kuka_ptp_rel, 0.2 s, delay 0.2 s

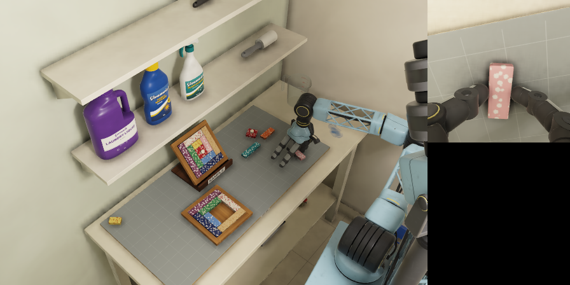R joints 97 86 88 104 -87 87 -61, 502 -489 36, 0 -1 -100, 38 93 -1, 27, tips 0 -25 176, 30 125 157, 0 26 179, -30 123 158. Torso joints 458. Base. Camera 25 853 1494, 41 -57 -71, -83 -56 -3

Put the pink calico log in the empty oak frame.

PTP_REL {A1 0.03, A2 -0.45, A3 0.29, A4 0.06, A5 0.48, A6 0.16, A7 0.03}
GRIP(9.3)
SET_thumb({thumb_x 0.0, thumb_y 4.7, thumb_z -2.2})
SET_index({index_x 0.0, index_y -6.6, index_z 5.3})
SET_middle({middle_x 0.0, middle_y -10.6, middle_z -4.0})
SET_ring({ring_x 0.0, ring_y -6.4, ring_z 5.1})
